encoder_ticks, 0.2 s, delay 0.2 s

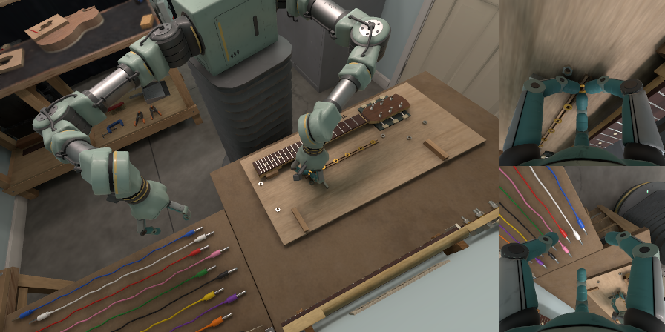R joints 90 77 -83 101 -129 119 52, 420 -484 164, 0 0 -100, -36 93 0, 80, tips 0 -48 147, 42 24 147, -42 24 147. L joints 85 3 -103 79 -120 91 -79, 500 -49 21, 0 0 -100, -63 -78 0, 10, tips 0 13 132, 11 -6 132, -11 -6 132. Torso joints 400. Base. Camera 779 -344 739, -51 17 -84, 55 82 -16
3073,2926,1105,3198,577,3405,2644,80,0,-48,147,42,24,147,-42,24,147,3017,2086,878,2951,687,3081,1149,10,0,13,132,11,-6,132,-11,-6,132,400,0,0,2048

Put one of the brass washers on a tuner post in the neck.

3074,2926,1105,3199,577,3405,2644,80,0,-48,147,42,24,147,-42,24,147,3032,2092,882,2967,695,3091,1151,0,0,11,130,6,-3,129,-7,-4,129,400,0,0,2048
